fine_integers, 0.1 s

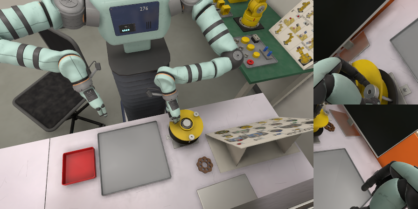R 379 -200 245, 0 0 -100, 94 35 0, 20, tips 13 17 104, 13 62 106, 6 37 62. L 426 78 138, 0 0 -100, -96 -28 0, 11, tips 12 -24 105, 13 -59 106, 6 -37 62. Base. Camera 732 -69 832, -49 12 -86, 23 97 1
37936,-20012,24524,17908,25761,34,1976,1283,1695,10392,1320,6182,10581,555,3679,6211,42636,7845,13757,-25078,18903,103,1135,1250,-2406,10450,1269,-5896,10580,567,-3707,6182,0,0,0

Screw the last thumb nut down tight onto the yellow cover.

37937,-19977,24534,17904,25752,23,2042,1298,1739,10395,1321,6174,10582,556,3681,6223,42582,7884,13812,-20335,24029,-22,0,1350,-3206,10250,1369,-4596,10280,567,-3707,5882,1,-2,1
